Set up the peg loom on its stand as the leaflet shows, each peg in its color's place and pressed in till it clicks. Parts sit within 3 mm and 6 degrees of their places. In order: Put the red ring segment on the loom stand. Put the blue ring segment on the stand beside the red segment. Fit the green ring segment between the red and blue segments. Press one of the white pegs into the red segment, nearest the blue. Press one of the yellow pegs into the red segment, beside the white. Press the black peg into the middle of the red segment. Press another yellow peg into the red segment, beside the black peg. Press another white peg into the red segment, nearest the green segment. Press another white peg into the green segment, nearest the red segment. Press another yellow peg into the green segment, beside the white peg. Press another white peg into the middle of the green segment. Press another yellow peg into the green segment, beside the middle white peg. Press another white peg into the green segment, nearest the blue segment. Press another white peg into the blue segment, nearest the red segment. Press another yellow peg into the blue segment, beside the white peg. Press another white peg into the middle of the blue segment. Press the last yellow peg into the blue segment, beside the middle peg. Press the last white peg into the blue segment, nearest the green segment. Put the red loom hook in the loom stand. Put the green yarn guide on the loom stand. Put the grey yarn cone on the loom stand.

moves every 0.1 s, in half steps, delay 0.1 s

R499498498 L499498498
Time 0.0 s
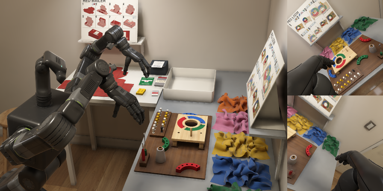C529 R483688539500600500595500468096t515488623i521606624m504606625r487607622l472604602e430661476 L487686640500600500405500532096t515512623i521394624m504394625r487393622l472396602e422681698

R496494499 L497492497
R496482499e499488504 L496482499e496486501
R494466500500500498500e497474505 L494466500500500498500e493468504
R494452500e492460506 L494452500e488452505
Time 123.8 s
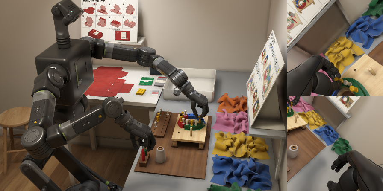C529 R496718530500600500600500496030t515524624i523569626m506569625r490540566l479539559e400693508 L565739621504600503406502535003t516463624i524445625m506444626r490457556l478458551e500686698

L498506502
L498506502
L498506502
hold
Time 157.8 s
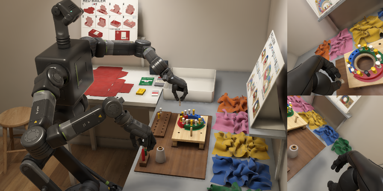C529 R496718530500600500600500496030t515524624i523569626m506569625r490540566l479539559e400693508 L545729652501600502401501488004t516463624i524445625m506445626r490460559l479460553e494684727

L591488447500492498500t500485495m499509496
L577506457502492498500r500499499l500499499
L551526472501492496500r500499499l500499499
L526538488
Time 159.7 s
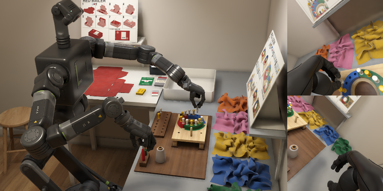C529 R496718530500600500600500496030t515524624i523569626m506569625r490540566l479539559e400693508 L565735641503600503402503480003t515463624i523445625m506445625r490457556l478458551e499685705

L500518502498500502500
L500514502
L498510502
L498506502t499490496
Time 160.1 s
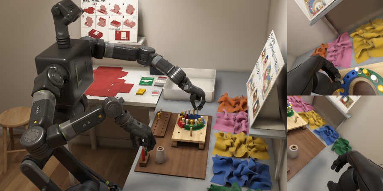C529 R496718530500600500600500496030t515524624i523569626m506569625r490540566l479539559e400693508 L565739641501600502402501480003t515463624i523445625m506445625r490457556l478458551e499687704

L498506502
L498506502
L498506502
L498506502
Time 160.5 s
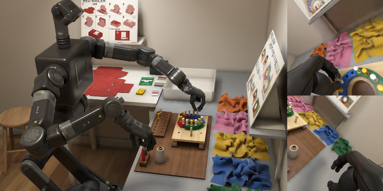C529 R495718530500600500600500496030t515524624i523569626m506569625r490540566l479539559e400693508 L565740641501600502402502480003t514463624i523445625m505445625r490457556l478458551e499688704

L498506502t500489497
Lt500487496m500507497
Lt500486496i499506498
Lt500485495m500508496
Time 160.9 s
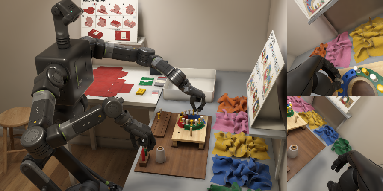C529 R495718530500600500600500496030t515524624i523569626m506569625r490540566l479539559e400693508 L565741641501600502402502480003t514463624i523445625m506445625r490457556l478458551e499688704

hold
L497506503t501480492i498509496m500511494
L497510503t501479492
L497516503i498509496
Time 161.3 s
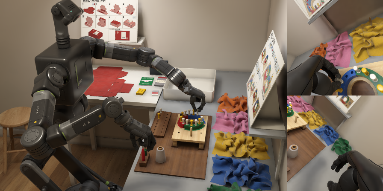C529 R495718530500600500600500496030t515524624i523569626m506569625r490540566l479539559e400693508 L565741641501600502402502480002t514463624i523446625m506445625r490457556l478458551e499688704

L497518505e500502500
L497520505
L497520505
L497522505
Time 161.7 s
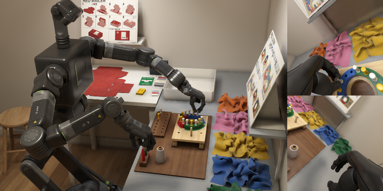C529 R495718530500600500600500496030t515524624i523569626m506569625r490540566l479539559e400693508 L565742641502600502402502480002t514463624i523446625m507446625r490457556l478458551e499688704

hold
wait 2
L497508503t501489496i499504498m499506497
L498502502t500501500i500501500m500501500
L498500502i500499500m500499500
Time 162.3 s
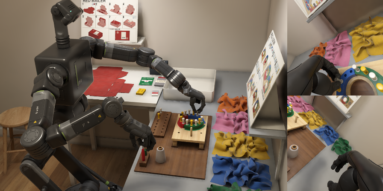C529 R495718530500600500600500496030t515524624i523569626m506569625r490540566l479539559e400693508 L565743641502600502402502480003t514463624i523446625m507445625r490457556l478458551e499689704

Lt500502500i500499500m500499500
Lt500501500i500497500m500498500
Lt500502500i500497500m500497500
L497496503t500506500i500492500m500491500r500501504l500501503
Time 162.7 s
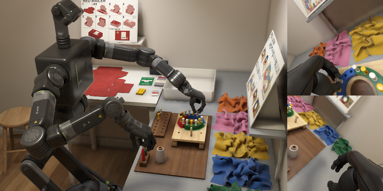C529 R496718530500600500600500496030t515524624i523569626m506569625r490540566l479539559e400693508 L565743641501600502402502480007t514466624i524444625m507444625r490457556l478458551e499689704

L498490502t501505500i500491500m500491500
L498480502i500494500m500494500r500502507l501502506
L495472503t501501500i500498501m500499501
L478466511500504500500m500501500r500500504l500500503
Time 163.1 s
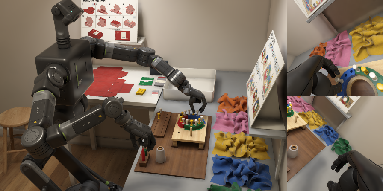C529 R496718530500600500600500496030t515524624i523569626m506569625r490540566l479539559e400693508 L565742641501600502402502480021t515471624i524435625m507435625r490459560l478460554e499688704

L455466520500508500500t500501500i500500501m499500500r500500502l500500502
L425478533498512500500m500499500r500500502l500500502e487492572
L403494544498512502500m500499500
L392506548498512502500r500500502
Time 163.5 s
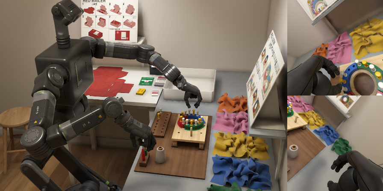C529 R496718530500600500600500496030t515524624i523569626m506569625r490540566l479539559e400693508 L556736645502600502401502485021t515471624i524435626m506435625r490459564l478461558e498686713

L391512546500514502500
L393518546500514502500e467508573
L395526545498512502500e464506569
L401534542498512502500r500501500
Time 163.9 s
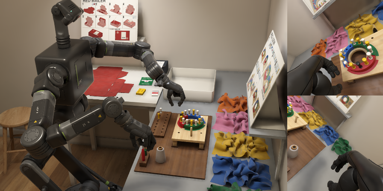C529 R495718530500600500600500496030t515524624i523569626m506569625r490540566l479539559e400693508 L535738654502600501400502494022t515472624i524435626m506434625r490459566l478461559e491688730

L410540538498512502500
L429546530500514502500
L451546521500512502500
L474542512500510502500
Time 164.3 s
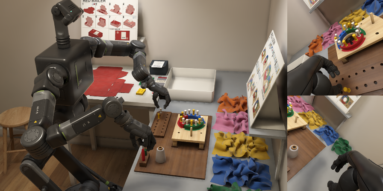C529 R495718530500600500600500496030t515524624i523569626m506569625r490540566l479539559e400693508 L517746661501600500400501502022t515472624i524435626m506434625r490460566l478461559e484691741

L491530504498508502500
L500516502
hold
hold
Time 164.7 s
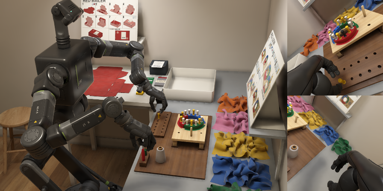C529 R495718530500600500600500496030t515524624i523569626m506569625r490540566l479539559e400693508 L514752663500600500400500508022t515472624i524435626m506434625r490460566l478461559e481693743

hold
hold
hold
L500498500
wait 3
L500508500t500499500i500502499
L500516500t501494499i500505499m500502499r500500499
L500518500t500498500i500502500m500502500r499500500
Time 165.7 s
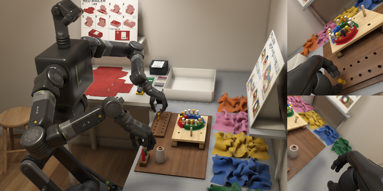C529 R495718530500600500600500496030t515524624i523569626m506569625r490540566l479539559e400693508 L514753662500600500400500508022t515472624i524435626m506434625r490460566l478461559e481693743

L500514500t500498500i500501500m500501500
L500512500t500494498i499503499m500503499r500499498l501500499e502500498
L498508500t500497500i500505500m500504500r500499500l500500501
hold
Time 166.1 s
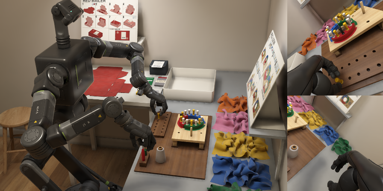C529 R495718530500600500600500496030t515524624i523569626m506569625r490540566l479539559e400693508 L514757662500600500400500508015t515468624i523439625m506436625r490460566l479461559e481695743

Lt500500501m500503501r500500501
L500498502t500498501i500505500m500504501
Lt500497500i500505500m500504500
Lt500496500i500505500m500505500
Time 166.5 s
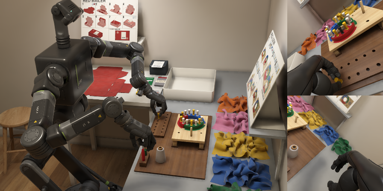C529 R495718530500600500600500496030t515524624i523569626m506569625r490540566l479539559e400693508 L514757662500600500400500508008t515465624i524443626m506441625r490459566l478461560e481695742

Lt500496499i500501499m500502499
L498488502t501490497i499503498m500504498r500500498l501500498
L498476500t501485494i498505497m499506496r500500497
L502458500t501485494i498507497m499507496l501500497
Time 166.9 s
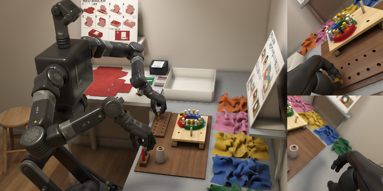C529 R495718530500600500600500496030t515524624i523569626m506569625r490540566l479539559e400693508 L514756662500600500400500508005t515464624i524446625m507443626r490460566l478461560e481694743

L508444498t501485495m499508496r500500497l501500497
L527430490500502498500t501487495i499508497r500500497
L547426480502502498500l501500498e528464480
L567430469i498507498r500500497l500500498
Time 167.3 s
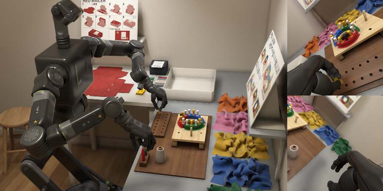C529 R495718530500600500600500496030t515524624i523569626m506569625r490540566l479539559e400693508 L516746661500600500400500509002t516462624i524447625m506443625r490460562l479461556e482690743

L578440463502504500500
L584452461i498504498m500509496r500499497l500500498
L586458461500504498500
L587464458t500487496i499505498r500499498l500499498e531482446
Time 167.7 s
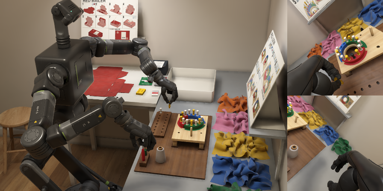C529 R495718530500600500600500496030t515524624i523569626m506569625r490540566l479539559e400693508 L531734654501600501401501511001t516462623i523448625m506443625r490460559l479460554e490685735

L589470458499502496500e530480442
L591478458
L591484460500502498500r499499499l500499499
L590492460500504498500
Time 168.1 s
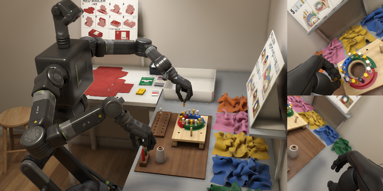C529 R495718530500600500600500496030t515524624i523569626m506569625r490540566l479539559e400693508 L550728645502600501401502512001t516461624i524448625m506442625r490459557l478459552e496681722

L580504464
L558524475501502496500r500499499
L534536486
L512538497
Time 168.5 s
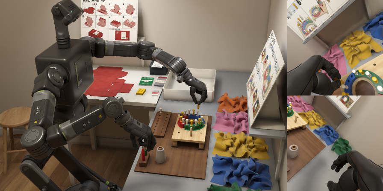C529 R496718530500600500600500496030t515524624i523569626m506569625r490540566l479539559e400693508 L566729637502600501401502514001t516461624i524448625m506442625r490458556l478459551e499682709

L502528502
L498514502
hold
hold
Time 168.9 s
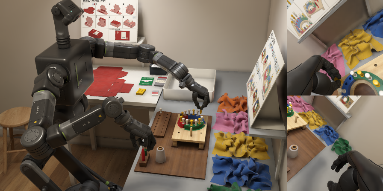C529 R495718530500600500600500496030t515524624i523569626m506569625r490540566l479539559e400693508 L568735637503600502401503514001t516461624i524448625m506442625r490457556l478459551e499685707

hold
hold
L499498504
hold
L497498505e501494504
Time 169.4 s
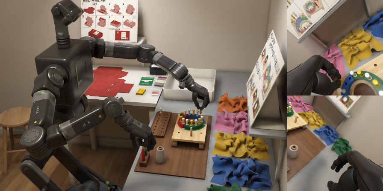C529 R495718530500600500600500496030t515524624i523569626m506569625r490540566l479539559e400693508 L568735637503600502401503514001t516461624i524448625m506442625r490457556l478459551e499685707

L497498505
hold
hold
hold
L498506500497500497500t499487495
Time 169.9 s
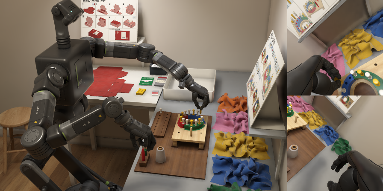C529 R496718530500600500600500496030t515524624i523569626m506569625r490540566l479539559e400693508 L568735637503600502401503514001t516461624i524448625m506442625r490457556l478459551e499684708

L496516501495500495500
L496518501
L497514503
L498510502
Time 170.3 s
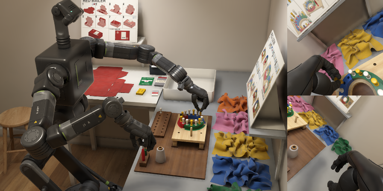C529 R496718530500600500600500496030t515524624i523569626m506569625r490540566l479539559e400693508 L568738637505600499401505514001t515461624i524448625m506442625r490457556l478459551e499686709

L498508502
L498506500
L498506500
L498506502
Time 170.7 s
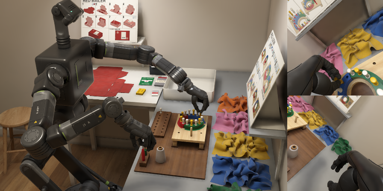C529 R496718530500600500600500496030t515524624i523569626m506569625r490540566l479539559e400693508 L568740637505600499401506514001t515461624i524448625m506442625r490457556l478459551e498687708

L498506502
L498506502
hold
hold
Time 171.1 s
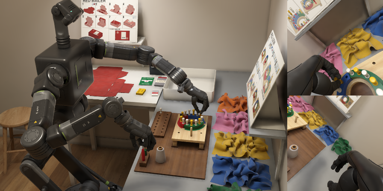C529 R495718530500600500600500496030t515524624i523569626m506569625r490540566l479539559e400693508 L568741636506600499401506514001t515461624i524448625m506442625r490457556l478459551e498688708

L497508505t500485494m500511494
L497514505t500482493i498507497m500513494
L495518507t500481492i498508497
L497520507m499513494
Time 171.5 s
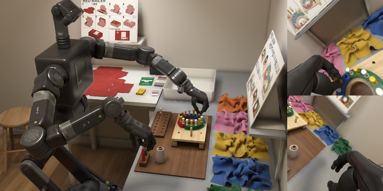C529 R495718530500600500600500496030t515524624i523569626m506569625r490540566l479539559e400693508 L568742637506600499401506514001t515461624i524448625m507442625r490457556l478459551e498688708

L497522507i498507497
L497522505
L497520505
hold
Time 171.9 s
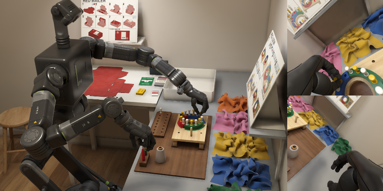C529 R495718530500600500600500496030t515524624i523569626m506569625r490540566l479539559e400693508 L567743637506600499401506514000t515461623i524449624m506442625r490457556l478459551e498689708

hold
L497508505t500490497i499503499m500507497
L499502504t500501500i500501500m500501500
L498502502i500499500m500499500
L498502502t500501500i500499500m500499500
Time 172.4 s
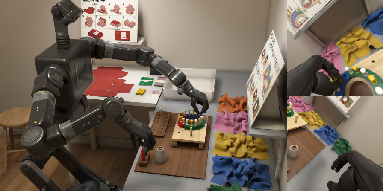C529 R495718530500600500600500496030t515524624i523569626m506569625r490540566l479539559e400693508 L567743637506600499401506514002t515462624i524448625m506441625r490457556l478459551e498689708

Lt500501500i500497500m500498500
L497500505t500502500i500497500m500497500
L499498504t500508500i501488501m500494500r500500503l500501502
L499494504t500507500i501487500m500494499r500501504l501502505
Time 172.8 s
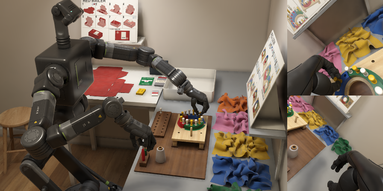C529 R496718530500600500600500496030t515524624i523569626m506569625r490540566l479539559e400693508 L567743637506600499401506514007t515464624i524446625m506438626r490457556l478459551e498689708

L498482502i499488500r500502507l500501504
L495470505i499497500m500501500
L481464516500504500500r500500503l500500502e500478527
L464466530500510500500t500501501m500501501r500501503l501501504
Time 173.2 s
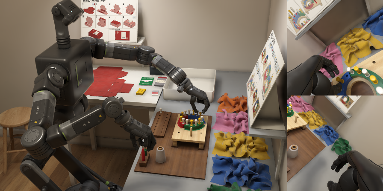C529 R496718530500600500600500496030t515524624i523569626m506569625r490540566l479539559e400693508 L567740637505600500401506514022t515470624i524434625m506434625r490459563l478460556e498688709

L440478552500512502500r500500502l501501503
L422492566500514502500m500499500r500500502l501501502
L413502572501514504500r500500501l500500501
L411506573499514504500r500500501e455494596
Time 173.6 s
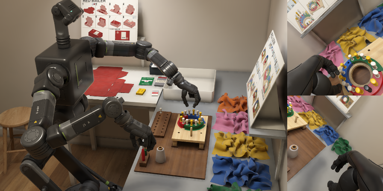C529 R495718530500600500600500496030t515524624i523569626m506569625r490540566l479539559e400693508 L554736648505600499403505523022t514471625i524435625m506435626r490460565l479461559e495685723

L413510570499514504500e450490591
L413514570501514504500
L413520570501514504500
L414524568501514504500
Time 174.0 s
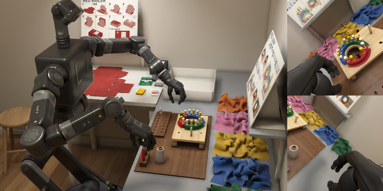C529 R495718530500600500600500496030t515524624i523569626m506569625r490540566l479539559e400693508 L537738662503600499405503532022t514471625i524435625m506434625r490460566l478461560e484684742

L418530567501514504500
L425536561501514504500
L445542547500514502500
L462544531500514502500
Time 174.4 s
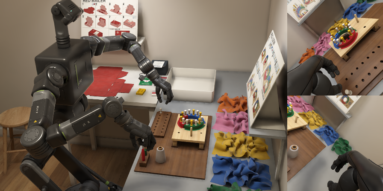C529 R495718530500600500600500496030t515524624i523569626m506569625r490540566l479539559e400693508 L521745675502600500409502541022t514471625i524435625m506434625r490460566l478461560e471683757

L481538514501510504500
L493526506500506502500
L500514500500504502500
hold
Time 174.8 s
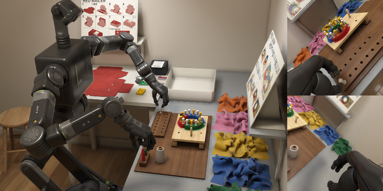C529 R495718530500600500600500496030t515524624i523569626m506569625r490540566l479539559e400693508 L517752678500600500412500547022t514471625i524435625m506434625r490460566l478461560e466684760

hold
hold
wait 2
L501500496
hold
